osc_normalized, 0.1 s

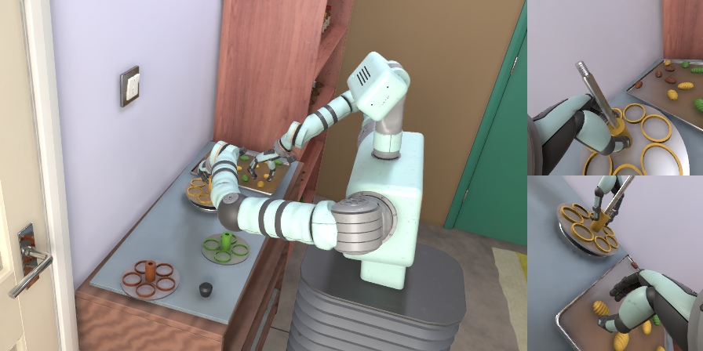R 417 -362 53, 0 0 -100, 100 7 0, 35, tips 12 16 104, 18 63 106, 3 64 105. L 542 -213 85, -14 -38 -91, -95 31 2, 19, tips 12 -22 104, 18 -52 106, 4 -53 105. Base. Camera 94 1142 948, 18 -85 -50, -95 -27 12

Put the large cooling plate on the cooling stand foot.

[0.000, 0.000, 0.000, 0.000, 0.000, 0.000, 0.12, 0.000, 0.000, 0.000, 0.000, 0.000, 0.000, 0.000, 0.000, 0.000, -0.003, 0.002, -0.028, -0.009, 0.000, -0.006, 0.90, 0.000, 0.000, 0.000, 0.000, 0.000, 0.000, 0.000, 0.000, 0.000, 0.000, 0.000, 0.000]
